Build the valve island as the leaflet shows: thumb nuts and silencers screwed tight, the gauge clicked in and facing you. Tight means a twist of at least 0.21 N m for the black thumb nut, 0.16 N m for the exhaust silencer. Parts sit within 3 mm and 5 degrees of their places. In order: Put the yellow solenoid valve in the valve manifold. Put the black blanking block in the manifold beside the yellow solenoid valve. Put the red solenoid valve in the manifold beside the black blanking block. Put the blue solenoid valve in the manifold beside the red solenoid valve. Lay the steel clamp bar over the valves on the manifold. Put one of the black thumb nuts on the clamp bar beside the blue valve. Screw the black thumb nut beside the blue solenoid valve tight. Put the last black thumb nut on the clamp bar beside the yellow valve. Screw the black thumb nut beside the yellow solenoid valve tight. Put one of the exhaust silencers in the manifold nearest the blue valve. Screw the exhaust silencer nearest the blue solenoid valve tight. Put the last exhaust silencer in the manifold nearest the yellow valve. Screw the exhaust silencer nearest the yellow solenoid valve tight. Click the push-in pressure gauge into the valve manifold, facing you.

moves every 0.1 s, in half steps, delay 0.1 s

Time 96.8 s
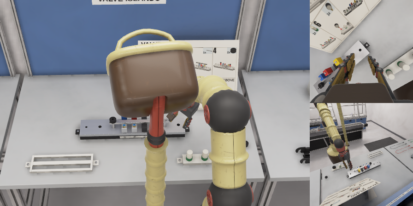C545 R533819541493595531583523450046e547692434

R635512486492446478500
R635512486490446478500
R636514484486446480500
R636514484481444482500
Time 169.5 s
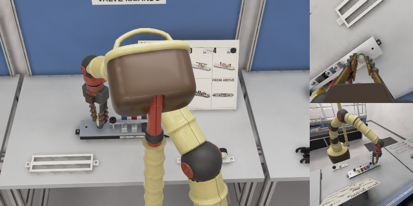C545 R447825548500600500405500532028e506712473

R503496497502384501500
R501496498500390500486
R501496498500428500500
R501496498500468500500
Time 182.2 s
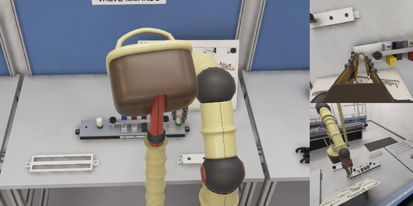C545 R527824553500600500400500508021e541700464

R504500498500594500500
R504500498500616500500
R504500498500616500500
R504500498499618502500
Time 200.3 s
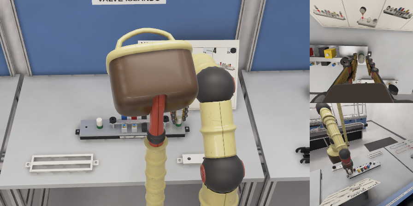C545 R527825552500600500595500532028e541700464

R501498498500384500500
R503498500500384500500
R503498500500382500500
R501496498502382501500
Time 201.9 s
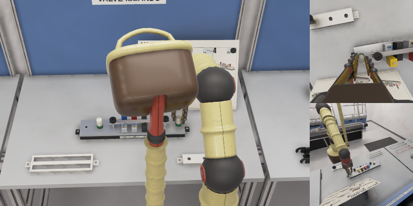C545 R527825552500600500400500509022e541700464

hold
R504496498502500501492
R504498498502526501500
R504498498500570500500
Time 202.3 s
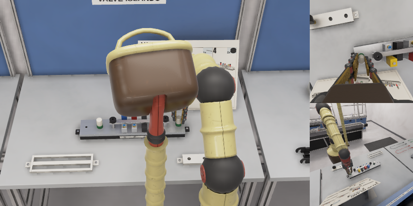C545 R527825552500600500400500510021e541700464

R504498498500604500500
R504498498500616500500
R504498498500618500500
R503498497500618500500
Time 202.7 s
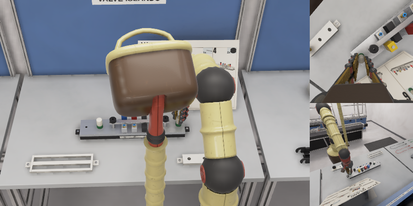C545 R527825552500600500432500573021e541700464

R503498497500618500500
R503498497500618500500
R503498497500616500500
R503498497500616500500
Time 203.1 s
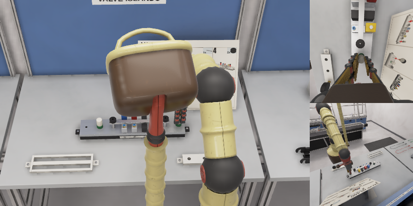C545 R527825552501600500509499600021e541700464

R503498497499618502500
R503498497499618502500
R503498497500618500500
R503498497500618500500
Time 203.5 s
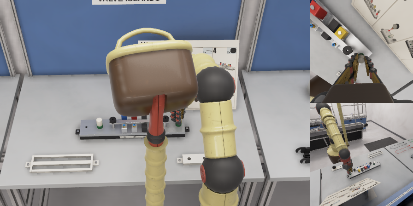C545 R527825552501600500580500560021e541700464

R503498497500618500500
R501498498500616500500
R501498498500616500500
R501498498500618500500
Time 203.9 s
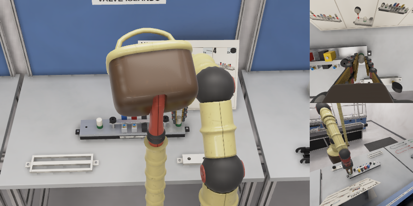C545 R527825552501600500598499482021e541700464

R501498498500618500500
R501498498500618500500
R501498498500618500500
R503498500502616501500
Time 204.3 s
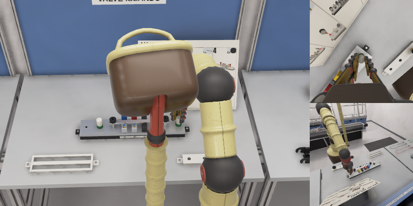C545 R527825552500600499552499414021e541700465

R503498500502616501500
R503498500500618500500
R503498500500594500515
R503498500500548500507
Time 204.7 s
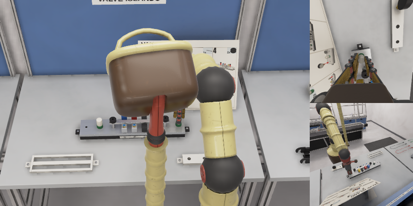C545 R527825552500600499472499404021e541700465

hold
hold
hold
hold
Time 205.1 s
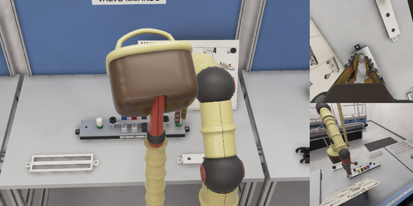C545 R527825552500600499461499408026e541700465

hold
hold
hold
hold
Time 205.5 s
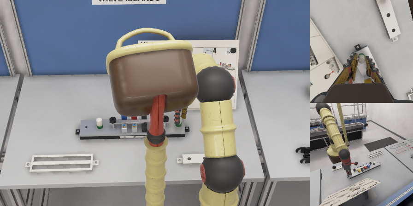C545 R527825552500600499461499408028e541700465

R503496497502454501500
R503496497502408501500
R503496497500386500500
R501498498500384500500
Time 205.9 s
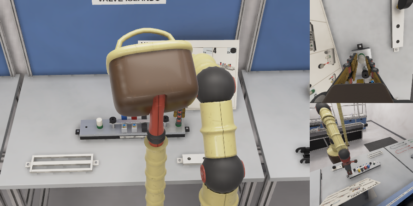C545 R527825552500600500512500401028e541700464

R501498498500382500500
R501496498500382500500
R503496497500384500500
R501496498500384500500
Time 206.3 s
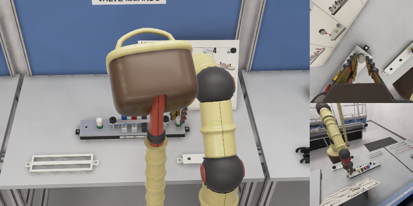C545 R527825552500600499582499442028e541700465

R503498500500384500500
R503496500500384500500
R503496497502384501500
R503496497502382501500
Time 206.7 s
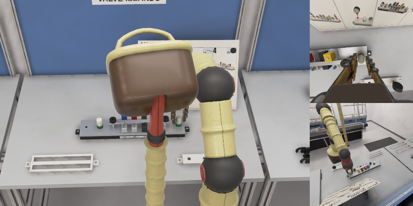C545 R527825552500600500598500521028e541700464

R503498497500382500500
R501498498500384500500
R501498498500384500500
R501496498500384500500
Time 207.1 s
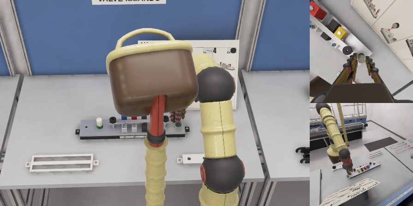C545 R527825552500600500550500587028e541700464

R503496497500382500500
R501496498502382501500
R503498500502384501500
R503498500500384500500
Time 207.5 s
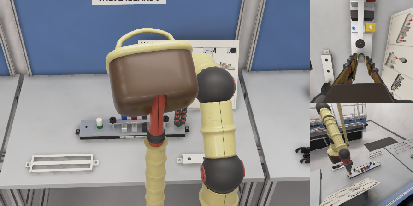C545 R527825552500600500469500595028e541700464

R503498497501384498500
R501496498502384501500
R503496497502384501500
R503496497500390500486
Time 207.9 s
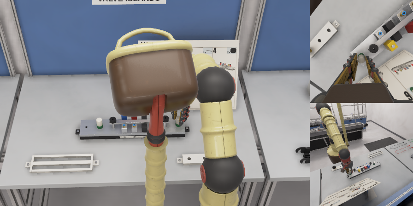C545 R527825552500600500409500542028e541700464

R503498497500426500500
R501496498500468500500
hold
hold
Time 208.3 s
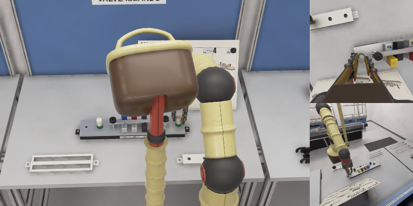C545 R527825552500600500400500509022e541700464

hold
hold
R504496498500548500500
R504496498500596500500
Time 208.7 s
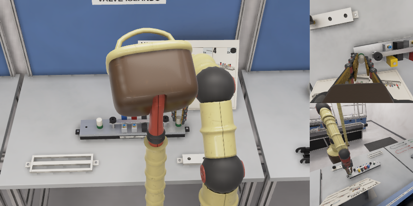C545 R527825552500600500402500520021e541700464

R504496498500620500500
R504496498500622500500
R504496498500624500500
R504496498500624500500
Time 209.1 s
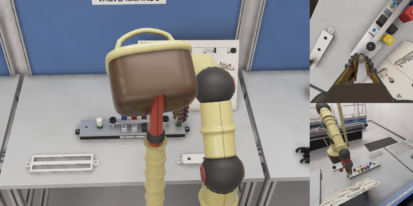C545 R527825552500600500452500587021e541700464

R503496497500624500500
R503496497500624500500
R503496497500622500500
R503496497500622500500
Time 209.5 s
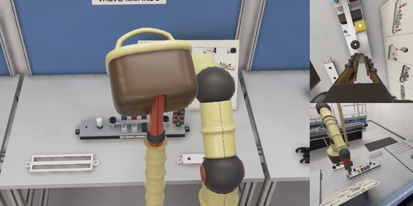C545 R527825552500600500536499593021e541700464

R503496497500624500500
R503496497500624500500
R503496497499622502500
R503496497499622502500
